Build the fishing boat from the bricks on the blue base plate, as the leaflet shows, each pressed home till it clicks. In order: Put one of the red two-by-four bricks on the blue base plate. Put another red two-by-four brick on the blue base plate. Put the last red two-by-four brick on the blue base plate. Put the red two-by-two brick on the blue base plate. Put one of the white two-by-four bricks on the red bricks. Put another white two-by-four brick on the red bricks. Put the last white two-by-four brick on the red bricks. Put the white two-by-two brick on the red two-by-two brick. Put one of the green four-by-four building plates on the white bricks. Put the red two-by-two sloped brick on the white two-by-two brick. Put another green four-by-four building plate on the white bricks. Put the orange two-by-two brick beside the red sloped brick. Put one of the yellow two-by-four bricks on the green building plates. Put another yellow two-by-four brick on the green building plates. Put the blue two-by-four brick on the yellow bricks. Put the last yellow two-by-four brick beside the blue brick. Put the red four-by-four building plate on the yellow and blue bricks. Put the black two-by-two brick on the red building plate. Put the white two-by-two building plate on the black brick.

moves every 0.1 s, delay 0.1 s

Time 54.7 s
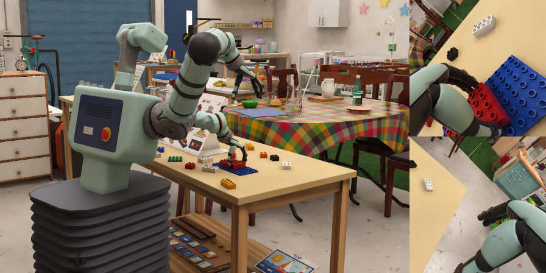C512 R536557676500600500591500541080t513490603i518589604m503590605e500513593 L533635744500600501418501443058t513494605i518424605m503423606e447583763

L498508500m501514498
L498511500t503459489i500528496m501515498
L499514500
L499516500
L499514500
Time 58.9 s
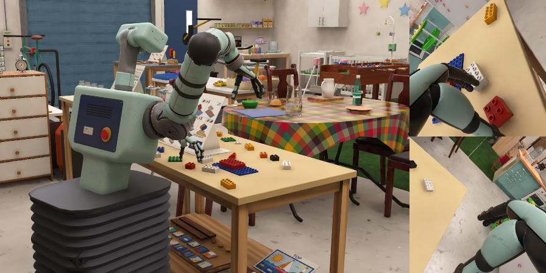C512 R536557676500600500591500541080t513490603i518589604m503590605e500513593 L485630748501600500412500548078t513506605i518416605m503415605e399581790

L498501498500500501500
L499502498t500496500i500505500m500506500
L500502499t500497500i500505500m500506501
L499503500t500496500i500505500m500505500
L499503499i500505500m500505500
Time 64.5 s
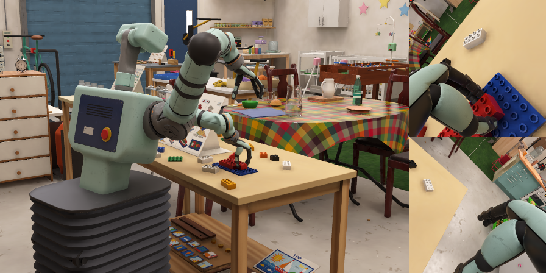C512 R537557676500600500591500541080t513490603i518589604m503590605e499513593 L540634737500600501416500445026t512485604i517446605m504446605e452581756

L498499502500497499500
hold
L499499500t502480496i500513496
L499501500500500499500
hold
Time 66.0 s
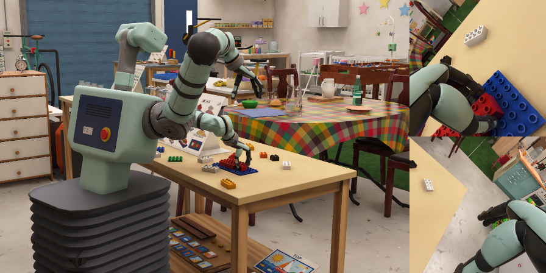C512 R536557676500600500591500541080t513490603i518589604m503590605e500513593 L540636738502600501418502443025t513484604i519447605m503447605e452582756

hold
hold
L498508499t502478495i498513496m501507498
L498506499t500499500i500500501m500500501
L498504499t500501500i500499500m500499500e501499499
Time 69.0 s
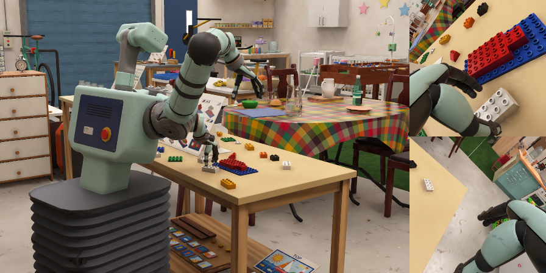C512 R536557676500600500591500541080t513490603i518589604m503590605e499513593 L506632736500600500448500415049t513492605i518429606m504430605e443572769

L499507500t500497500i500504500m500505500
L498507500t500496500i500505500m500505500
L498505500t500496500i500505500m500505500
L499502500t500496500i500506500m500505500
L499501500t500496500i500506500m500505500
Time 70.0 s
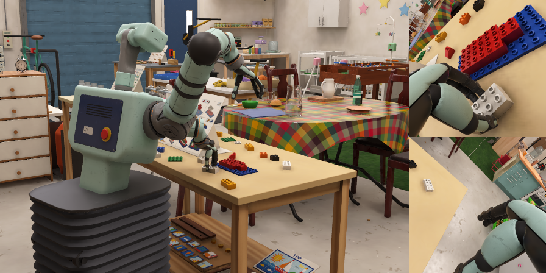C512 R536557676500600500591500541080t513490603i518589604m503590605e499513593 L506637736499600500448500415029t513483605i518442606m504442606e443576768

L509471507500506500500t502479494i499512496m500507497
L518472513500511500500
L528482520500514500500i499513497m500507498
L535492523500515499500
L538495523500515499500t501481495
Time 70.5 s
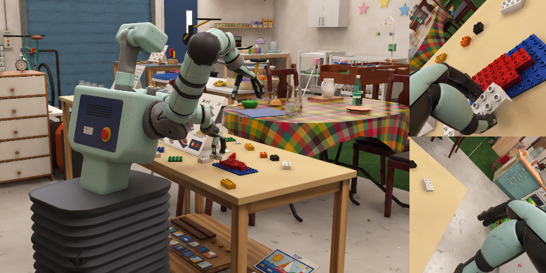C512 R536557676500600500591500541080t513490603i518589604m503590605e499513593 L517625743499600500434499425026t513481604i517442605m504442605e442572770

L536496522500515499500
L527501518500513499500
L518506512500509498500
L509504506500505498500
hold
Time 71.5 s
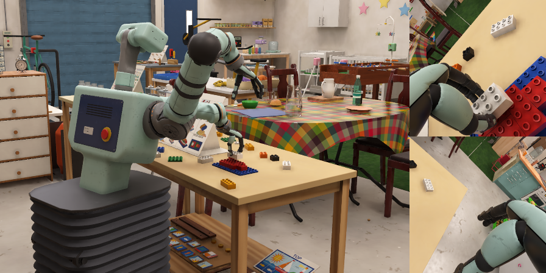C512 R537557676500600500591500541080t513490603i518589604m503590605e499513593 L533626753500600500418500443026t513481604i517443606m504442605e444577768

L499506500
L499503500
hold
hold
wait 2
L498499500500500501500
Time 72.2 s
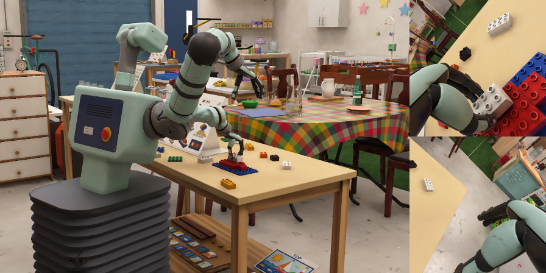C512 R537557676500600500591500541080t513490603i518589604m503590605e499513593 L533629753501600502417501445026t513481604i517443606m504442605e443579767

L498500500
L499500500
L499500500
hold
hold
L498502500t502471490i500519493m500510496
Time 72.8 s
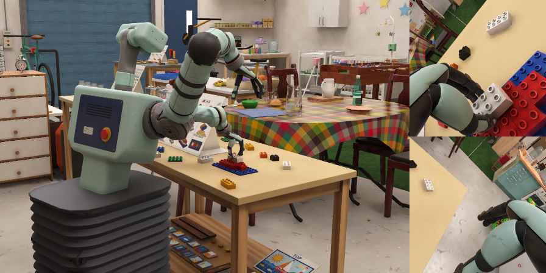C512 R536557676500600500591500541080t513490603i518589604m503590605e499513593 L533630753500600502417501445026t513481604i517443606m504442605e444579767

L498505500t503464485i500524490m500513495
L499508500t503463484i499525490
L499511499t503462483m501513495
L498514498t503461483
L499516498
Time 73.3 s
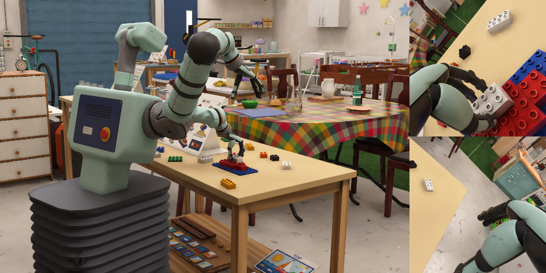C512 R536557676500600500591500541080t513490603i518589604m503590605e500513593 L533631753500600502417501444025t513482605i526445605m504445604e444580767

L499514499
hold
hold
L498509498t503469489i491517494m500509498
L498506498t501489498i496505499m500503499
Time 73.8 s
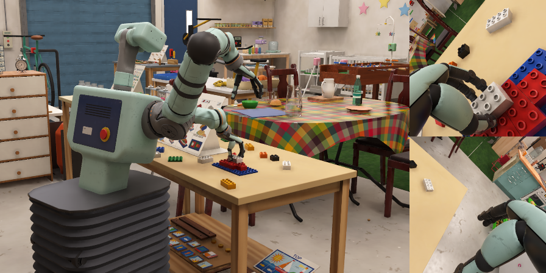C512 R536557676500600500591500541080t513490603i518589604m503590605e500513593 L533632753500600502417501444025t513483605i527445605m504445604e444581766

L498503499t500501500i501500500m500499500
L498499499t501502500i503500500
L498498499t500502500i502499500m500499500
L498497499t500502500i502498500m500498500
L498496499t500503500i500493500m500494501
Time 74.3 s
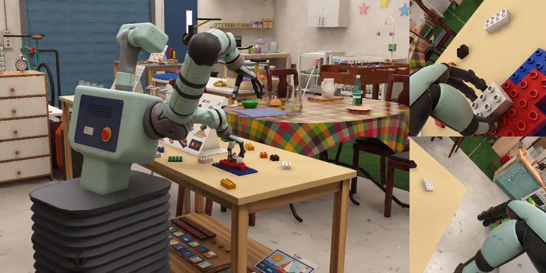C512 R537557676500600500591500541080t513490603i518589604m503590605e500513593 L533632753499600502417500444030t513486605i527443605m504443604e444581767

L498496499t500507500i496487500m500488501
L498496500t500511500i494485500m499483501
L498495500t500514500i494484500m499481501
L497486501t500516499i496483500m499481500
L493477505500499500500t500515498i496487499m500485499
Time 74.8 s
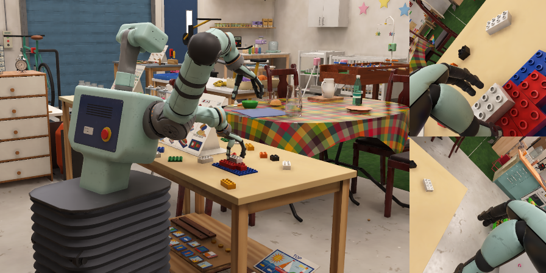C512 R537557676500600500591500541080t513490603i518589604m503590605e499513593 L532630753500600502417501445063t512499605i522424606m504422606e444580767

L479480515500497500500i497491498m500491499
L465488525499496500500e470492527
L458492531499496500500i499497499e463493529
L457494531499495500500e461495526
L458502528499495500500e462500522
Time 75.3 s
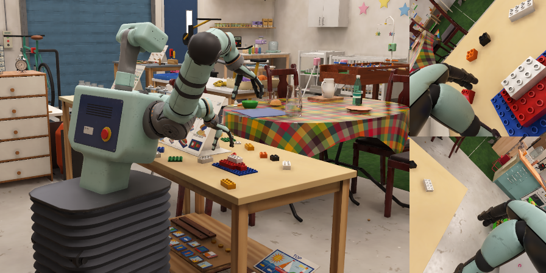C512 R536557676500600500591500541080t513490603i518589604m503590605e499513593 L520622763500600501420501440080t512511603i518412604m504410605e431575778

L460512524499495501500
L470519517499496501500
L482521509499497501500
L491514504
L496504501
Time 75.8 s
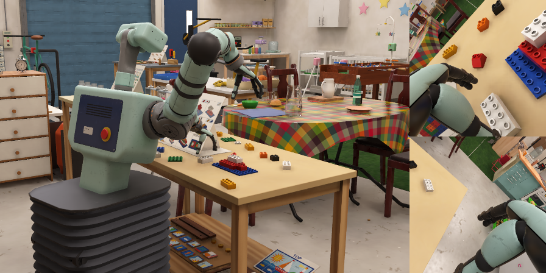C512 R536557676500600500591500541080t513490603i518589604m503590605e499513593 L502630774500600499425500434080t512511603i518411604m504410605e415578786

hold
hold
hold
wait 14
L498504499t500490501i500510501m500506500
L498509499501499499500
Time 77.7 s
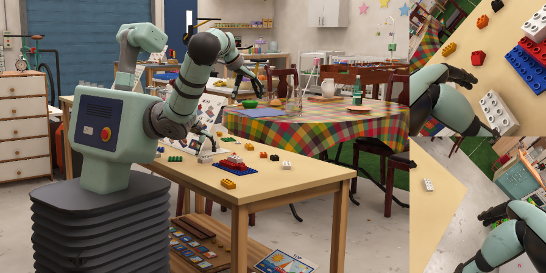C512 R536557676500600500591500541080t513490603i518589604m503590605e499513593 L502631774500600500425500434080t512511603i518411604m504410605e414578786

L498512499t500491501i500508501m500506500
L499511499t500493500i500507500m500506500
L499507500t500493500i500506500m500506500
L499503500t500494500i500506500m500506500
L499501500t500499500i500501500m500506500
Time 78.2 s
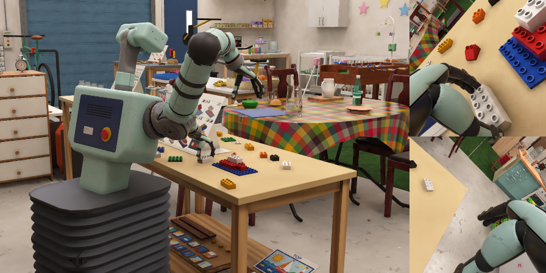C512 R536557676500600500591500541080t513490603i518589604m503590605e499513593 L501637774500600500425501433063t513498604i518424605m504421605e414582786

L499501500m500505500
L499501500m500505500
L499499499t500493501i500504501m500501501
L499488499500501500500t501485500i500509500m500503500
L499477499500503500500t501478499i500514500m500505500
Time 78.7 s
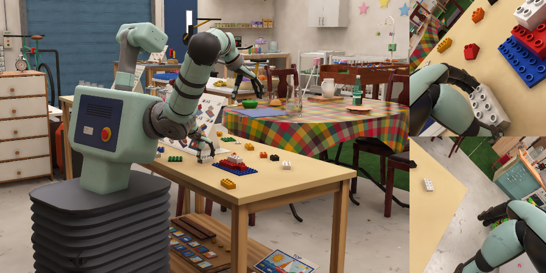C512 R536557676500600500591500541080t513490603i518589604m503590605e500513593 L501637774500600500425500434060t513498604i518425605m504424605e414583786

L499475499500509500500t501478498i499515499m500507499
L499479498500516500500
L501481497500518500500
L502482497500518500500
L502483495500518500500
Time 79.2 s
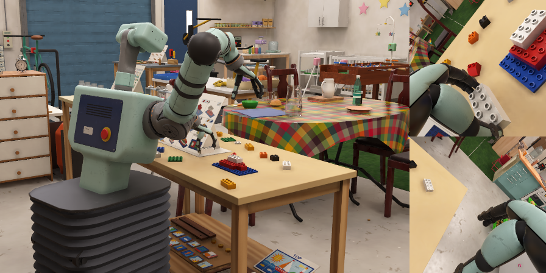C512 R536557676500600500591500541080t513490603i518589604m503590605e499513593 L502625773500600501412500453058t513496604i517425605m503425605e411577788

L504484492500518500500
L506487489500518500500
L507490487500518500500
L507493486499518500500
L508496486499518500500
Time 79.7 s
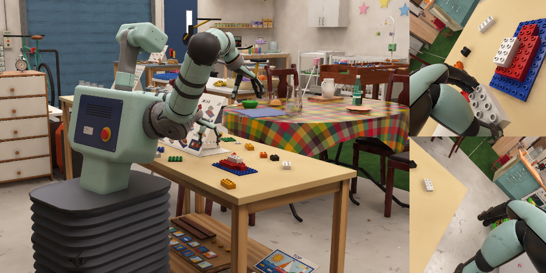C512 R536557676500600500591500541080t513490603i518589604m503590605e499513593 L505619768500600501401500487058t513496604i517425605m503425605e411574788

L509497486500518500500
L510498487500518500500
L510500488500518499500
L511501488500518499500
L512501488500518500500
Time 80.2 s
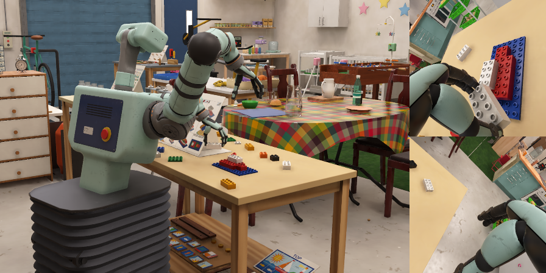C512 R536557676500600500591500541080t513490603i518589604m503590605e499513593 L511619761500600501402500518058t513496604i517425605m503425605e417576786

L512501489500517500500
L511500489500517500500
L511498488500518500500
L510496487500518499500
L510496487500518499500
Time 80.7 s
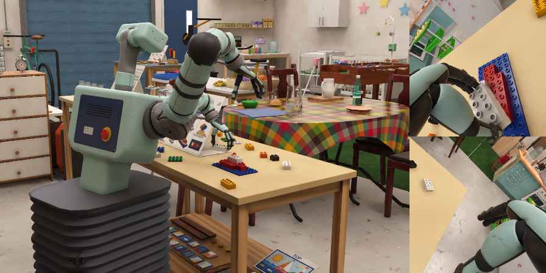C512 R536557676500600500591500541080t513490603i518589604m503590605e499513593 L518620755500600500413500550058t513496604i517425605m503425605e427580780

L510496487500518500500
L509498487501518500500
L507504489501517499500
L505508492500516500500
L502505496500510500500
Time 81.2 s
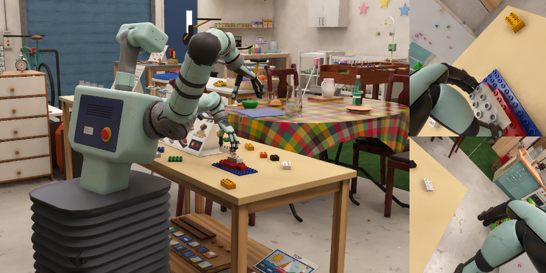C512 R537557676500600500591500541080t513490603i518589604m503590605e499513593 L524621748500600500438500579058t513496604i517425605m503425605e438581772

hold
L498499500
hold
L499499500
L499503501500500499500
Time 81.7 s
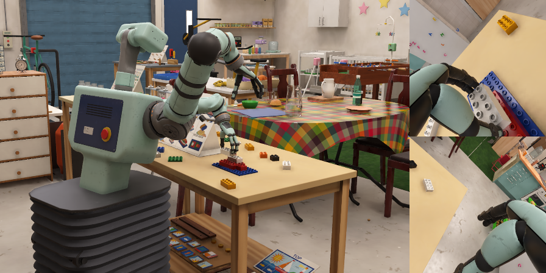C512 R536557676500600500591500541080t513490603i518589604m503590605e499513593 L524622747500600500443500582058t513496604i517425605m503425605e441582770

L499507501500501498500
L499509501
L499509500
L499509500
L499508500
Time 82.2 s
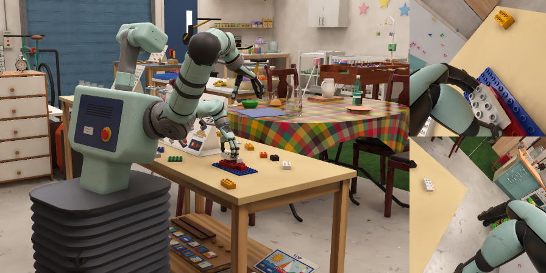C512 R537557676500600500591500541080t513490603i518589604m503590605e499513593 L525627748502600500444501583058t513496604i517425605m503425605e440585769

L500505500
L500502501t500479498i500514499
L499500501
hold
hold
L499498499501499499500
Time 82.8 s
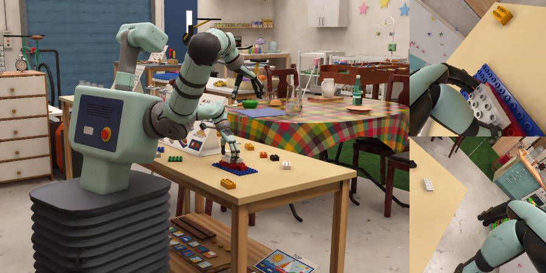C512 R537557676500600500591500541080t513490603i518589604m503590605e499513593 L525629748502600500444501583058t512496604i518426605m504425605e441587768

hold
L499499499500499499500
L498500499
L498500500e501498500
L499501500
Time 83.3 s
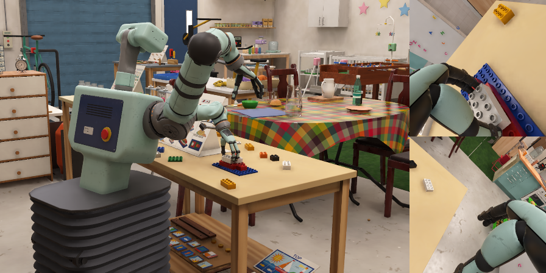C512 R537557676500600500591500541080t513490603i518589604m503590605e499513593 L526630748503600501442501582058t512496604i518426605m504425605e440587768

hold
hold
L498502500t503474497i500517499m500508499
L498505500t504461492i499525497m500513498
L498508500t504459490i499527496m500514498
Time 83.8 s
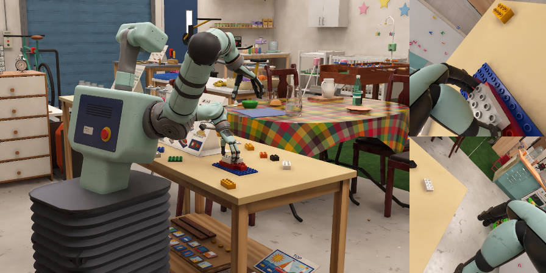C512 R536557676500600500591500541080t513490603i518589604m503590605e500513593 L525630748503600501442501582058t511496604i518426605m503425605e440586769

L499511500t505457489i499529495m500515498
L499514500t505457489
L499516500
L499515500
hold
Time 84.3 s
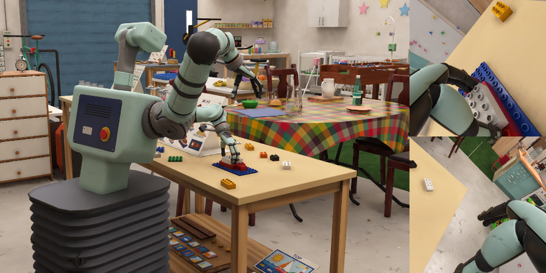C512 R536557676500600500591500541080t513490603i518589604m503590605e500513593 L525632748504600501442502582057t511496604i517427605m503426604e440588768

hold
L499509500t502477498i500514499m500507500
L499506500t501500500i500501500m500501500
L499502500t500501500i500499500m500499500
L498499500t500501500i500499500m500499500
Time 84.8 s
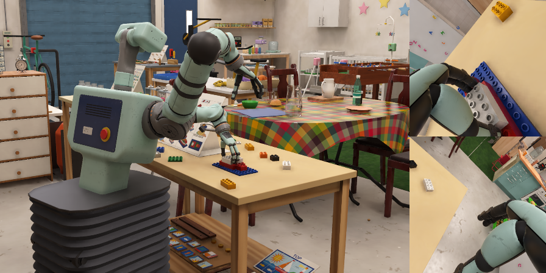C512 R536557676500600500591500541080t513490603i518589604m503590605e500513593 L526632748504600501442501582059t511498604i517426605m503425605e440588768

L498498500t500501500i500498500m500498500
L498497500t500502500i500498500m500497500
L498496500t501508499i500492500m500491500
L498496500t501511500i500491501m500487501
L498496500t502510499i500489499
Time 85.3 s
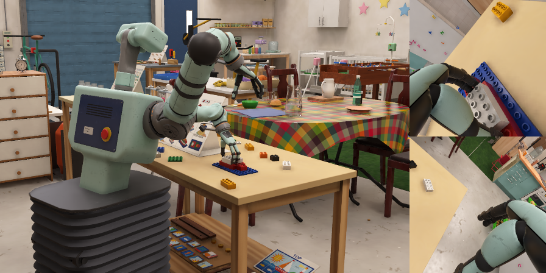C512 R536557676500600500591500541080t513490603i518589604m503590605e499513593 L525631748503600501442501582072t511504604i517419605m503418605e440587768

L498494500
L496485501500499500500t501501500
L491477505500497500500
L477481515500491500500
L462489525500485500500
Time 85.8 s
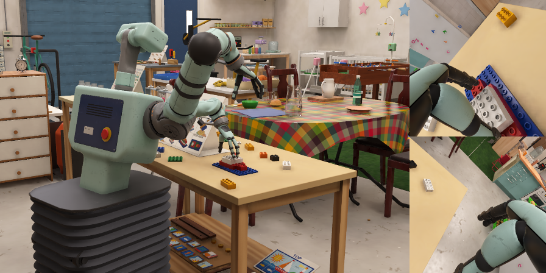C512 R537557676500600500591500541080t513490603i518589604m503590605e499513593 L523624750503600501439501579080t513511603i517414605m503410606e438585771

L455497530499482500500i501497499e448498532
L454502532499481501500
L455504532499482501500
L456504533499482501500i500497499
L457503535499482501500
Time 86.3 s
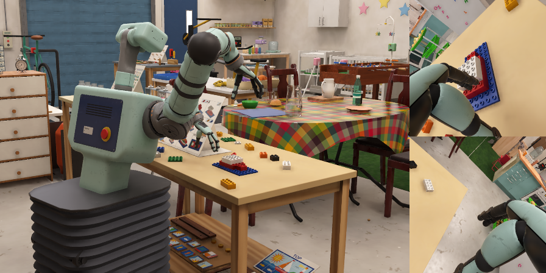C512 R536557676500600500591500541080t513490603i518589604m503590605e499513593 L499624767503600502416501554080t513511603i518413605m503410606e410583787

L458503536500482501500
L459502537500481501500
L460502537499482501500
L460502537499482501500
L461501538500482501500
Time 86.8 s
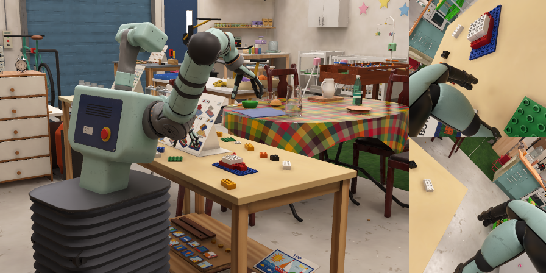C512 R536557676500600500591500541080t513490603i518589604m503590605e500513593 L479626785502600502403501525080t513511603i518411604m503410606e383580790

L462501539500482500500
L463501538500482500500
L463501539500482501500
L464501540500482501500
L464500540500482500500
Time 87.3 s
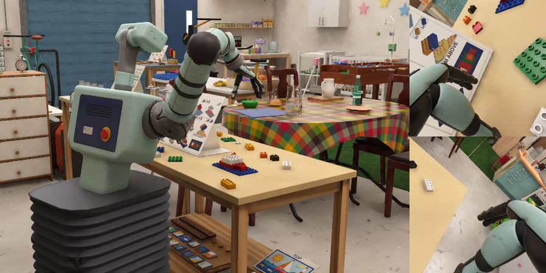C512 R536557677500600500591500541080t513490603i518589604m503590605e500513593 L458627807501600501401501490080t513511603i518411604m503410606e364574787

L465500540500481500500
L465500540500481501500
L465500540500482501500e493492497
L465500541501482500500
L466500541501482500500
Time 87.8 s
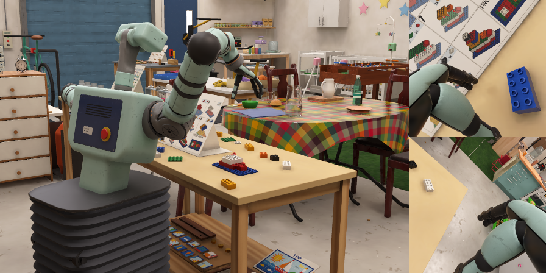C512 R536557677500600500591500541080t513490603i518589604m503590605e500513593 L436628832500600500412500453080t513511603i518411604m503410606e355569783

L466499542500482500500
L466499542500482500500
L467500542501481501500
L468500541501481501500
L468500541500482500500
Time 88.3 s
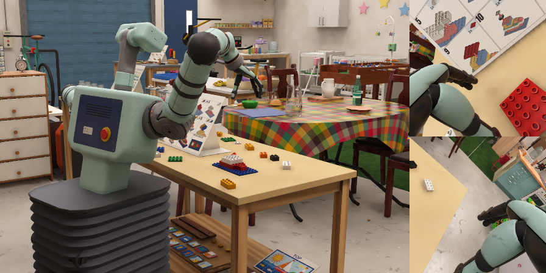C512 R536557677500600500591500541080t513490603i518589604m503590605e500513593 L419629853500600500431500428080t513511603i518411604m503410606e355569783

L469501540500483500500
L474501534501485501500
L480501527501488501500
L489500514501493501500
L497499503
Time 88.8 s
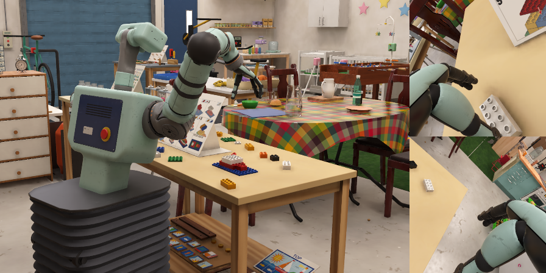C512 R536557677500600500591500541080t513490603i518589604m503590605e500513593 L402630875500600499456499410080t513511603i518411604m503410606e364575787

hold
L501498498501500500500
hold
L501498499
hold
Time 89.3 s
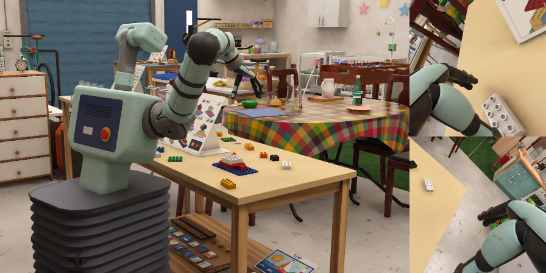C512 R536557677500600500591500541080t513490603i518589604m503590605e500513593 L402630875500600500457500410080t513511603i518411604m503410606e365575787

L501498498
L501498492
L502498488
L501498490
hold
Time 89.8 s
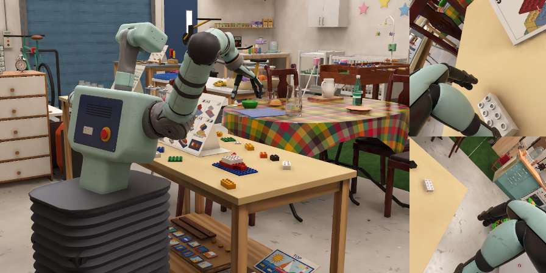C512 R536557677500600500591500541080t513490603i518589604m503590605e500513593 L403630872500600500457500410080t513511603i518411604m503410606e362574786

hold
hold
hold
hold
L501497498
hold
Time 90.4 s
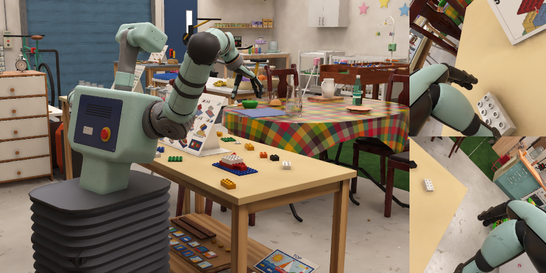C512 R536557677500600500591500541080t513490603i518589604m503590605e500513593 L403630872500600500457500410080t513511603i518411604m503410606e361574786

L501497498
hold
hold
L499503499500499499500t500497501i500503501m500503500
L498508499t500495501i500505501m500505500
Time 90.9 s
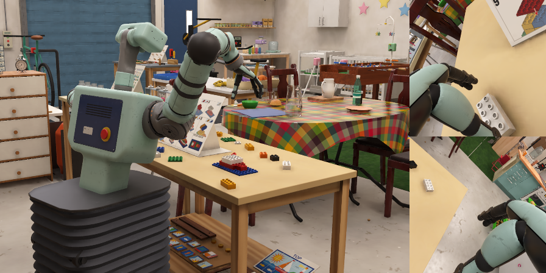C512 R536557677500600500591500541080t513490603i518589604m503590605e500513593 L403630872500600500457500410080t513511603i518411604m503410606e361574786

L498509499
L499508499t500495500i500505500m500504499
L500508499t500494500i500505500m500504500
L500507499t500494500i500505500m500505500
L500504498t500494500i500505500m500506500e503500501
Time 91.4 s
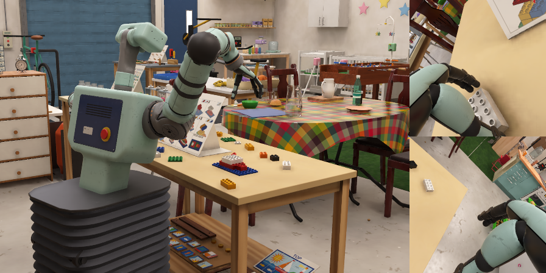C512 R536557677500600500591500541080t513490603i518589604m503590605e500513593 L403636872501600500458500409071t513502604i518420605m503417605e362577786

L500502498t500494500i500505500
L500500499t500494500i500505500m500505500
L500500499t500499500i500501500m500505500
L500500498m500505500
L500498498t500495500i500503500m500501500
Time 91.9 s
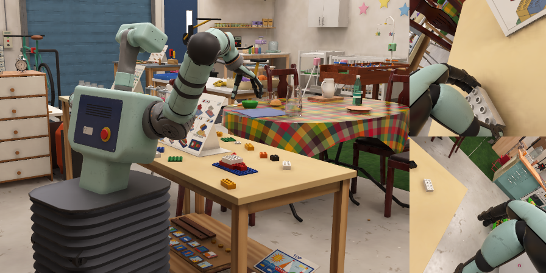C512 R536557677500600500591500541080t513490603i518589604m503590605e499513593 L403638872501600500458500409061t513498604i518424605m503424605e362577786

L499486498t500486500i500508500m500502500
L500472496t501479499i500512500m500505500
L500465484501501500500t501478499i500514500m500507500
L501465469t501478498m500508499
L502475456500502500500
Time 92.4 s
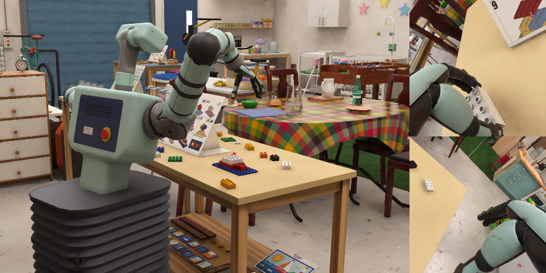C512 R536557677500600500591500541080t513490603i518589604m503590605e499513593 L403627867500600501457501410058t513495604i518425605m503424605e357570784

L503488448499503500500i499515499
L507495445499503500500
L510498445499503500500
L509499446
L507500447498502500500
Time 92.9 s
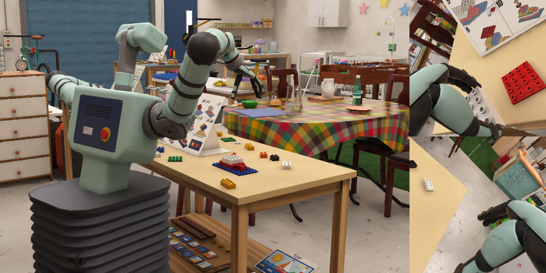C512 R536557677500600500591500541080t513490603i518589604m503590605e500513593 L406622842500600502454502411058t513496604i517425605m503424605e343554774

L504502455
L501504466499502500500
L500503481
hold
hold
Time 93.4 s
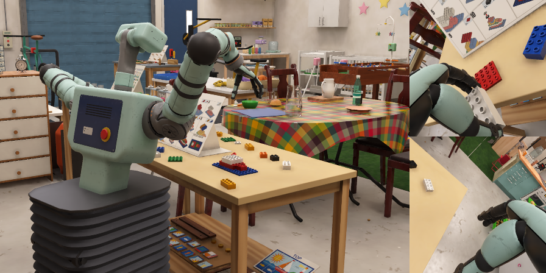C512 R536557676500600500591500541080t513490603i518589604m503590605e500513593 L408624822500600501451501413058t513496604i517425605m503425605e339547767

hold
hold
hold
R499496498 L500495498
R499489497e498489500 L500488498500500499500e498494499
R498481497501500499500e497478499 L499480499501500499500e496488499
